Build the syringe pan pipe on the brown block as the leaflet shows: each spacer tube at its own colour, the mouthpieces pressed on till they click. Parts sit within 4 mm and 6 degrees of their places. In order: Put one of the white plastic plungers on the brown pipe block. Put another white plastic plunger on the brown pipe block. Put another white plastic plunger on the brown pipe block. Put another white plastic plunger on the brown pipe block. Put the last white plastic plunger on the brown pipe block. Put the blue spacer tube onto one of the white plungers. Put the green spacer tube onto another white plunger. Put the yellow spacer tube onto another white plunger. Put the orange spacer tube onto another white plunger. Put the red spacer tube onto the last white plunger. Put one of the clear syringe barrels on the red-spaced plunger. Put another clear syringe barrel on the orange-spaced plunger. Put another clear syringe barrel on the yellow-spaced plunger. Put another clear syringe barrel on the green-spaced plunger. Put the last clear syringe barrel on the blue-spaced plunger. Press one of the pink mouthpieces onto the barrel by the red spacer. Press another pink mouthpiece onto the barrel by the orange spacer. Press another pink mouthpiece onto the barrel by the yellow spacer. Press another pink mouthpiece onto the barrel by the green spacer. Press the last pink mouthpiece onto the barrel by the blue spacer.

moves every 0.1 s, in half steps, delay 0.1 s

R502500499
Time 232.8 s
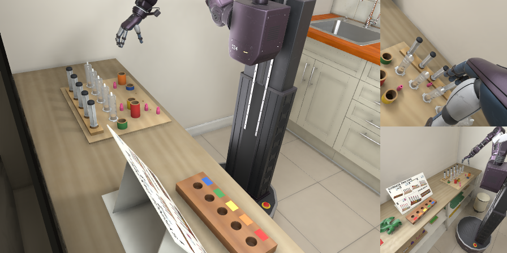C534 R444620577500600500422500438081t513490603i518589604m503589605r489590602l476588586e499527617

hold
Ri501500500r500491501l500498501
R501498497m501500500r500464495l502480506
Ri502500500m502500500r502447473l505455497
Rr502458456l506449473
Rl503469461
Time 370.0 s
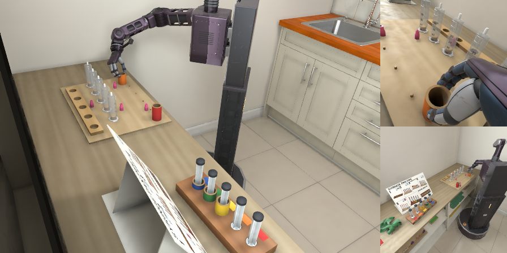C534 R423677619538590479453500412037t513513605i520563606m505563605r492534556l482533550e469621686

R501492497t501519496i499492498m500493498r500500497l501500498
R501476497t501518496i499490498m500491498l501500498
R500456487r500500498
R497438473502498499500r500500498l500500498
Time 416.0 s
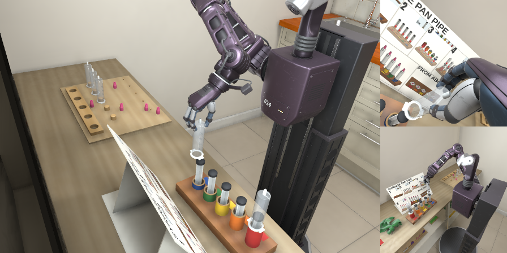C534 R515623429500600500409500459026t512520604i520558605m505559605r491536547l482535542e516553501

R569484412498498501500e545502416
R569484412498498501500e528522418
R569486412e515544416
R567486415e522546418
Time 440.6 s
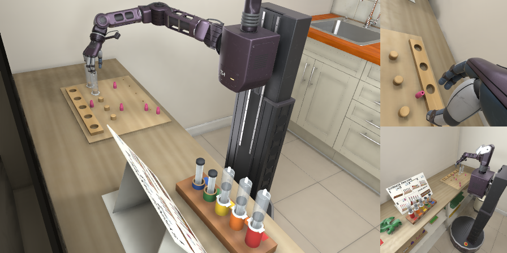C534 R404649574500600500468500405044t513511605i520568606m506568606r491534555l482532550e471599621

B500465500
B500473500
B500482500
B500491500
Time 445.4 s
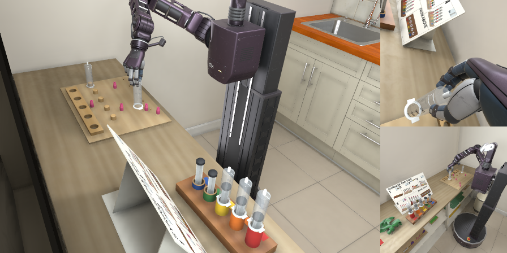C534 R460634513500600501473501404026t513520604i520558605m505559605r492536547l482535543e455574599

R570480416e518474407
R570480416498498501500e524476407
R572480415e533480406
R572482415500498500500e538484408
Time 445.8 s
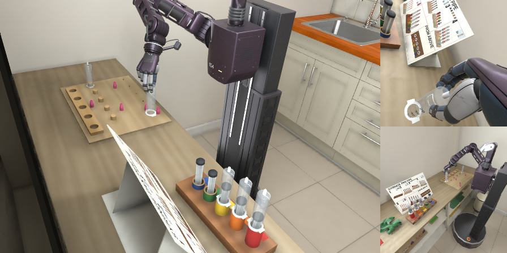C534 R475629495500600500474500404027t513519604i520558605m506559605r492536547l482535543e459568579

R568482421t501515496i498493498m500492497e538488416
R560484430t501517496i498492498m499491497e538492427
R546488445498498501500t501518495i499491497e532496446
R534490463t501512497i499495498m500494498
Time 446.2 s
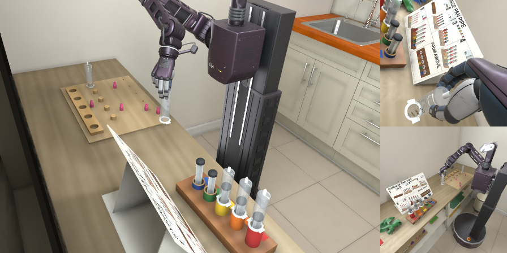C534 R489626479500600501474501403026t513519604i520558605m505559605r492536547l482535543e467565561

R520494478
Rm500493498
hold
hold
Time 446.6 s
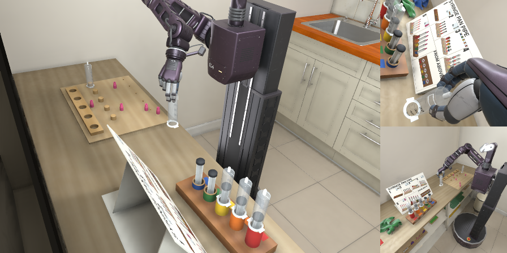C534 R493625473499600500475500403027t513519604i519558605m505559605r492536547l482535543e471565556

hold
hold
R502498499 B500503500
B500512500
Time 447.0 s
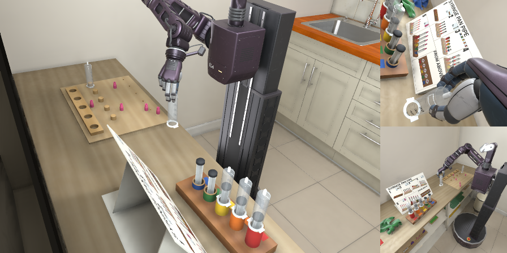C534 R493625473500600500475500403027t513519604i519558605m505559605r492536547l482535543e471565555

B500525500
B500538500
B500548500
B500555499
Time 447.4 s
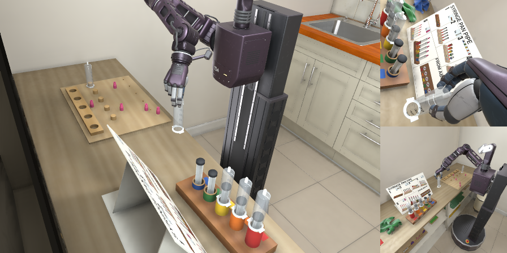C534 R500625462500600500475500403027t513519604i519558605m505559605r492536547l482535543e476565547

B500561499
B500563500
B500561500
B500556500
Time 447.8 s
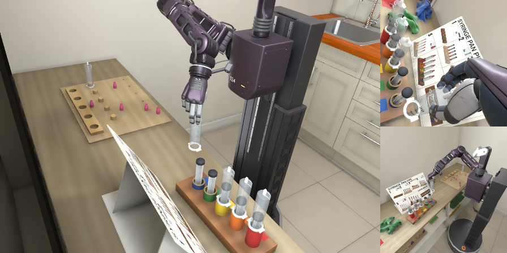C534 R514625439499600500475500403027t513519604i519558605m505559605r492536547l482535543e489565525

B500548500
Rt500512497 B500539500
B500528500
B500515500
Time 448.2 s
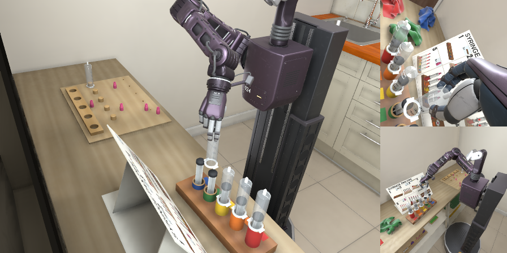C534 R524625422499600500475500403027t513519604i519558605m505559605r492536547l482535543e501565507

hold
hold
hold
hold
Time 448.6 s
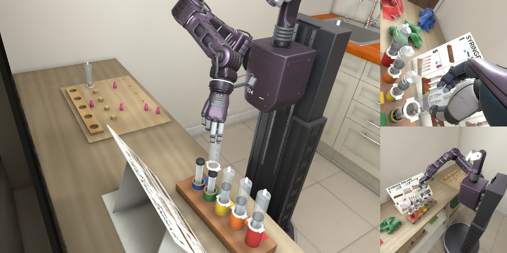C534 R525624421500600500475500403027t512519604i519558605m505559605r492536547l482535543e503565503

hold
hold
hold
hold
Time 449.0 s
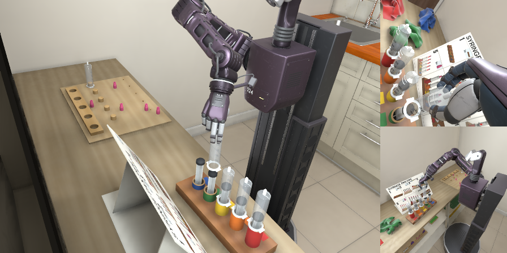C534 R525625421499600500475500403027t512519604i519558605m505559605r492536547l482535543e503565503

R507508495501502504500
R510518492502502506500
R508524493
R506526498501500502500
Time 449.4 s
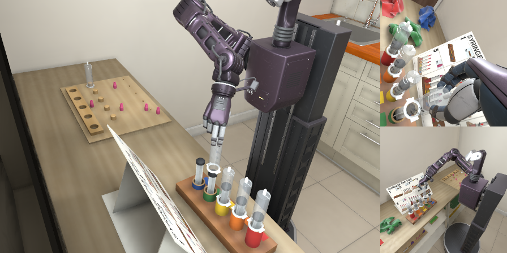C534 R526627420497600501474500403027t512519604i519558605m505559605r492536547l482535543e504565502

R503532501
R503542501
R502552499
R502560499e496524482
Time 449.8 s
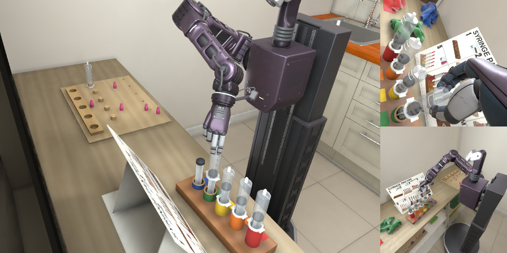C534 R526635420497600501474500403027t512519604i519558605m505559605r492536547l482535543e503568499

R502556499
R502548499e489534487
R502534499e485538493
R501524502e486530496
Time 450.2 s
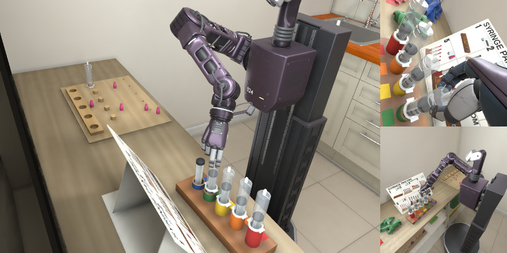C534 R526646420497600501474501403027t512519604i519558605m505559605r492536547l482535543e502574496

R501512502e491516499
hold
hold
hold
Rt500506499i500497500m500496499
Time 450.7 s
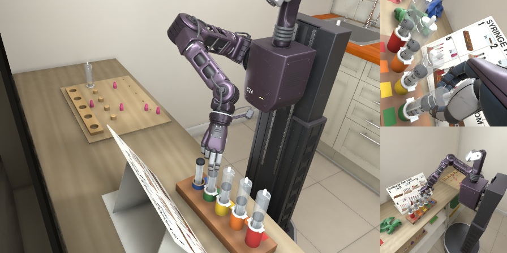C534 R526648420497600501474500403027t512519604i519558605m505559605r492536547l482535543e500578495

R502498499t500501500i500499500m500499500
R502496499t500498500i500502500m500502500
R502492499t500496500i500504500m500504500
R502482499t500496500i500505500m500505500
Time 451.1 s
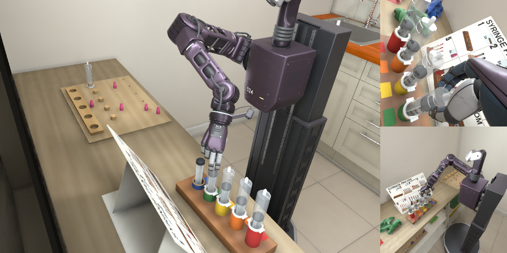C534 R526648420497600501474500403031t512517604i520560605m505561606r492536547l482535543e500578495

R501466502t500499500i500501500m500502500r500500501l500500501
R494446506t500496500i500504500m500504500r500498503l500500502
R483438517i500504500r500499502l500499502
R456460537500498500500i500504500r500499505l501498505
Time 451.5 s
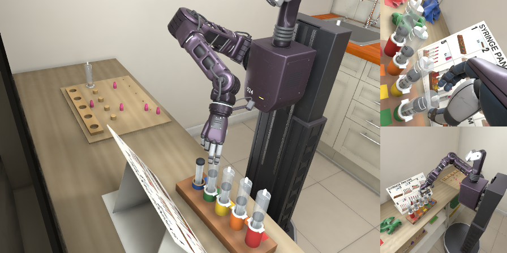C534 R525639420497600501474500403039t512513604i520564605m505566606r492535549l482535544e500574498

R428490555500494500500l500499503e459498576
R414508564499494498500i500501500l500500503e453510584
R411512567499494498500r500500502l500500501e457516587
R413514567l500500501
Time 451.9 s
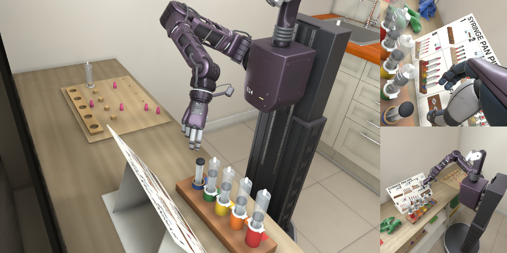C534 R510637432497600500478500403043t512511604i520567605m505567606r492535553l482533548e493573512

R415514566502496499500l500500501
R415514566502494499500t501500500r500499501
R414512564500494500500
R414512564500496500500l501500501e486526575
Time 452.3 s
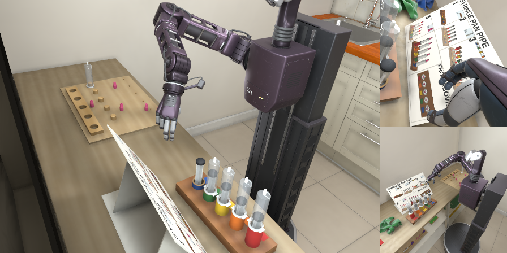C534 R489640447498600500482500402043t513511604i520567605m505567606r492534555l482533549e484580535

R414514564500496500500e490528569
R416512563500494500500e494532566
R415512566500494500500
R415512566502494499500
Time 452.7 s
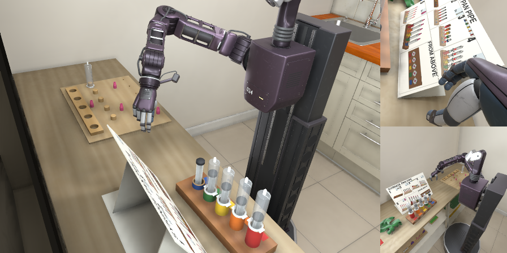C534 R473643459499600500485499401043t513511604i520567605m505567606r492534555l482533550e483585546

R415512566502494499500
R414512564500494500500
R416512563e499532528
R414512564500496500500e500526517
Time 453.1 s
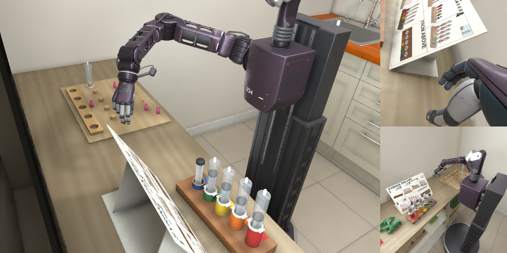C534 R454646473500600500489500401043t513511604i520567605m505567606r492534555l482533550e482594556

R416512563500494500500e498526507
R424510556501494502500e497524499
R437508550501496502500
R453506536
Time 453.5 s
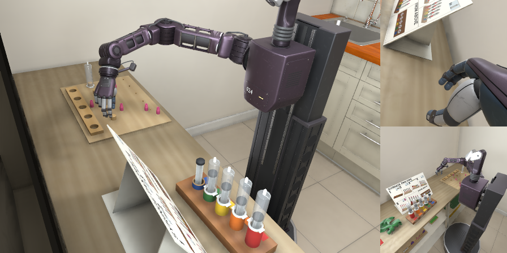C534 R436648487500600499492499400043t513511604i520567605m505567606r492534555l482533550e481600557

R470504523500498500500
hold
R499500503
R502498499
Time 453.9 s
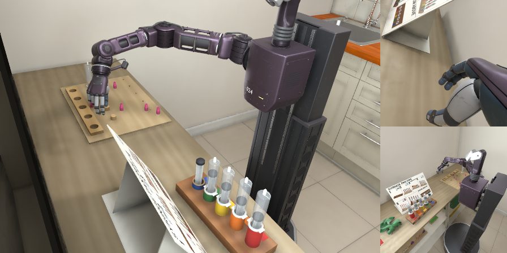C534 R431649490501600499493499400043t513511604i520567605m505567606r492534555l482533550e481602556

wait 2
B500497499
B501488495
B501476489
R498500507500500500500 B502464484
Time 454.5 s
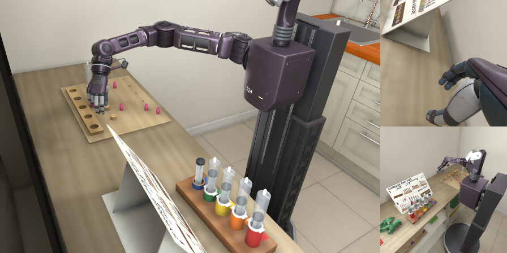C534 R430649492500600500493500400043t513511604i520567605m505567606r492534555l482533550e480602558

B502455481
B502450478
B502448477
B502450478
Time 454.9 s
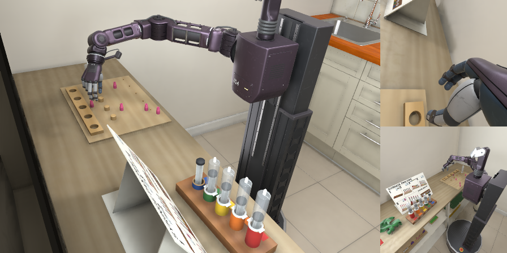C534 R419649517500600500487500401043t513511604i520567605m505567606r492534555l482533550e473602580

R505498496 B502456480
B502463483
B501474489
B501486494
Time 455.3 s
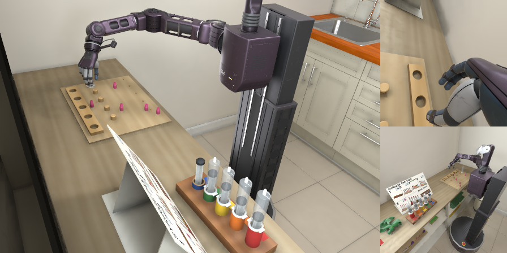C534 R408649547500600500481500402043t513511604i520567605m505567606r492534555l482533550e465602606

B501493497
B502488495
B504476490
B507464485
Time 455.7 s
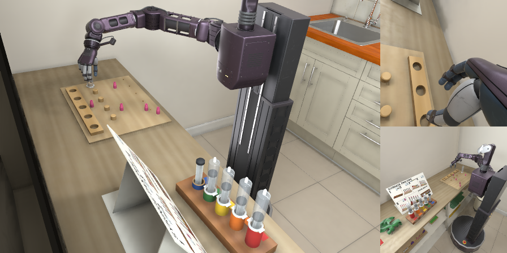C534 R406649550500600500480500402043t513511604i520567605m505567606r492534555l482533550e464602610

B508455481
B509450479
B509448478
B509450479
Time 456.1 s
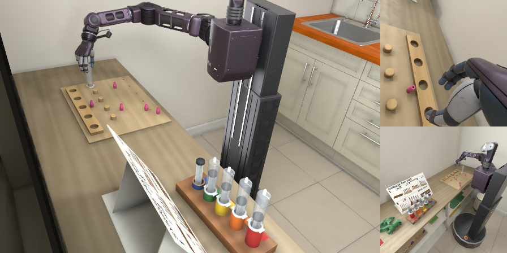C534 R396649577500600500474500403043t513511604i520567605m505567606r492534555l482533550e457602631

B508455481
B507464484
B505474488
B502486494
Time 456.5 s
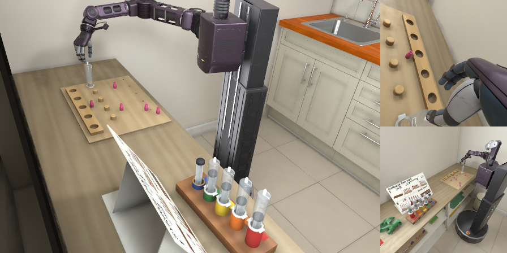C534 R386649604500600499468500405043t513511604i520567605m505567606r492534555l482533550e451602654

hold
hold
hold
hold
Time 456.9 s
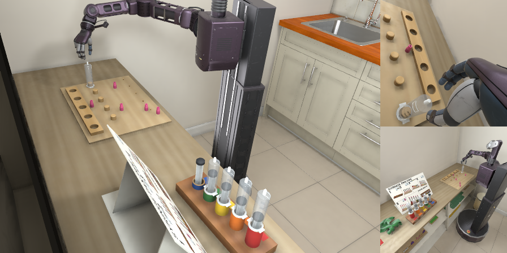C534 R386649608500600500468500405043t513511604i520567605m505567606r492534555l482533550e450602659

hold
hold
hold
R505510496t500501500m500499499
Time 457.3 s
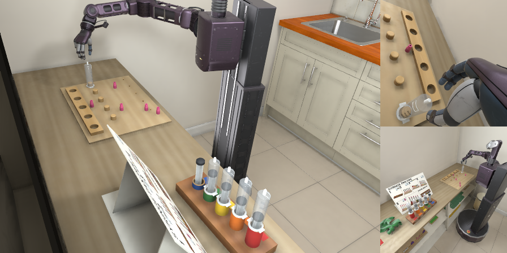C534 R385649608500600500468500405043t513511604i520567605m505567606r492534555l482533550e450602659

R505526496t500506500i500497500m500496499l500500499
R505538496t500501500i500500501m500499500l500499500
R504544499t500508499i500496500m500496500l500500499
R504542499t500499500i501500500m500501500l500500501
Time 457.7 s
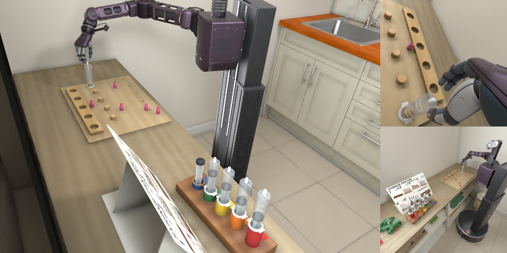C534 R386654608500600500468500405038t513514604i520566605m505565605r492534555l482533550e450604659

R504536499t500504500i500495500m500495500
R503526497t500503500i500495500
R501514497t500504500
Rt499500500i500495500m500495500
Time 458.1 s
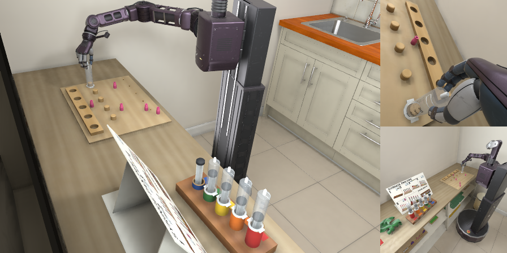C534 R386662608500600500468500405031t513518604i520561605m505561605r492534555l482533550e450608658

Rt500498500i500495500m501500500
Rt500501500i500499500
Rt501510498i500498499m500498499r500500499l500500499
Rt502518496i499495498m499493497r500500498l500500498
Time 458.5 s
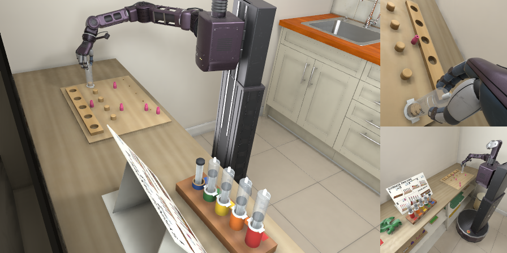C534 R386663607500600500468500405030t513516604i520558606m506560605r492534555l482533550e450609658

R502492499t501512498i499496499m499494499r500500497l501500498
R502478499t501512498i499494499m500493498l501500498
R506458498t500511498r500500498l501500498
R509438495t500513497i499493498m500492497r500500498l500500498e505468507
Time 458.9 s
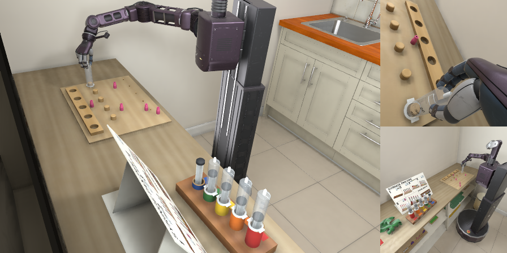C534 R386661608500600500468500405026t513520604i520558605m505560605r492534553l483533548e450608658

R525432481m500492498r500500498l500500498e509460514
R549442459500498500500e514464521
R567452443t501514497i499494499r500500498l500500498e516466522
R573458436500498500500t501516496i499493499m500491497e514468516
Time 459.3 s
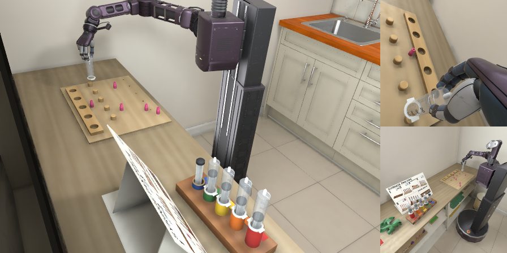C534 R391649604500600500468500405026t513520604i520557605m505560605r492533550l482533546e452601661

R577462435499496498500t501518495i499492498m500490497r500501498l500501498e509468507
R575464435t501519495i499491498
R574462434500496500500
R574462434r499501499l500501499
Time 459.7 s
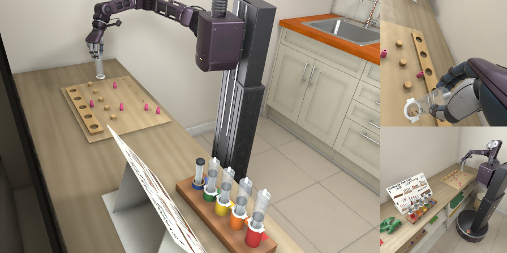C534 R406641591500600500470500405026t513520604i520557605m505559605r492534548l482534544e454594663

R575462435
R575462435499498498500e499462479
R575464435499496498500
R574464434500496500500m500489496r500501500
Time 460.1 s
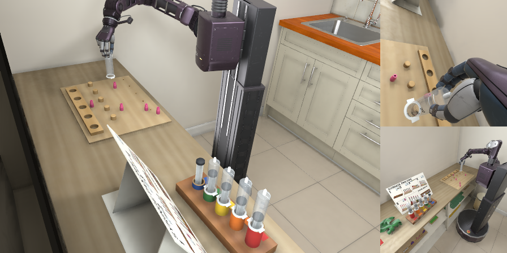C534 R421633577500600500471500404025t513520604i520557605m505560605r491535547l482535543e454587660

R569464437500496500500
R560468447
R547478460
R532484472e502476480
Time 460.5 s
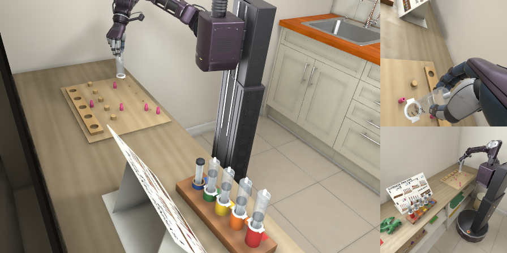C534 R435626565500600500474500404025t513520604i520557605m506559605r491536547l482535543e453579653

R521490482
hold
R504500499500498500500
hold
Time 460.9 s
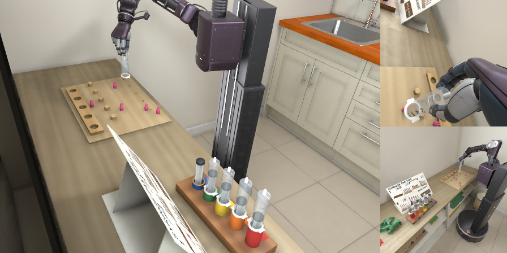C534 R440624561500600500474500404025t513520604i520557605m506559605r491536547l482535543e453576650

hold
hold
B499504500
B497510500
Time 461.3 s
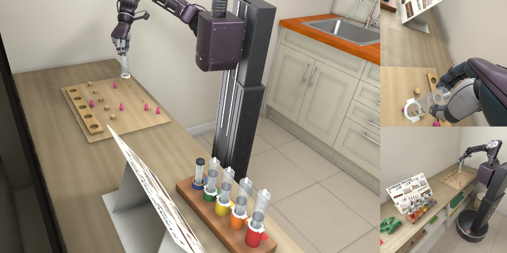C534 R440624561500600500474500403025t513520604i520557605m506559605r491536547l482535543e453576650

B495517500
B494525500
B492532500
B490538500
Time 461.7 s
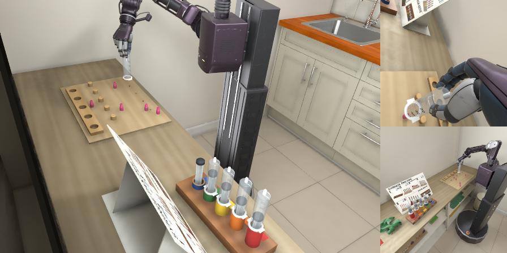C534 R443624555500600500474500403025t513520604i520557605m506559605r491536547l482535543e457576644

B488543500
B487549501
Rt502519494 B486554501
B485558500
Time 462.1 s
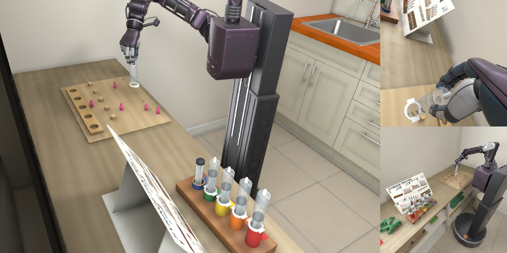C534 R453624539500600500475500403025t513520604i520557605m506559605r491536547l482535543e467576627

B484561500
B483565500
B482567501
B482568501
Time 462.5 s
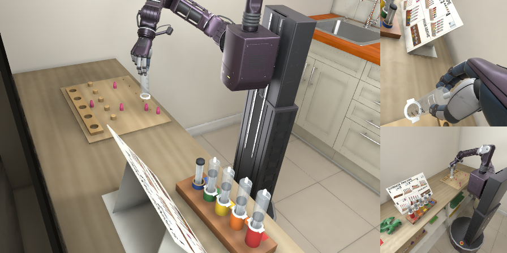C534 R467624515500600500475500403025t513520604i520557605m506559605r491536547l482535543e481576603

B482569500
B482568500
B481568500
B482567501
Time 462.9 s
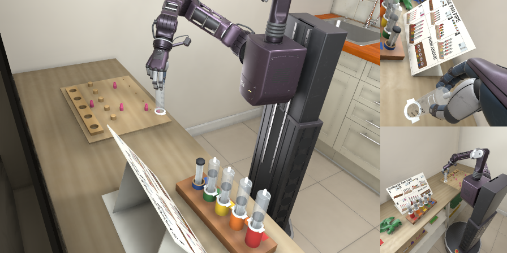C534 R484624488500600500475500403025t513520604i520557605m506559605r491536547l482535543e497576577

B483563501
B484561500
B485557500
B486553500
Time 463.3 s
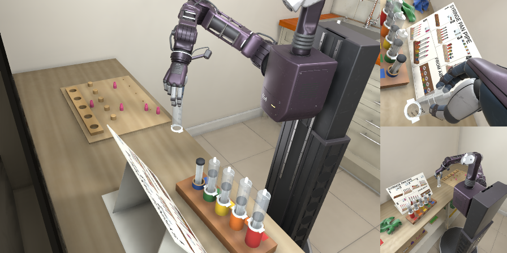C534 R499624463500600500475500403025t513520604i520557605m506559605r491536547l482535543e513576552

B487548500
B489542500
B491535501
B492530501
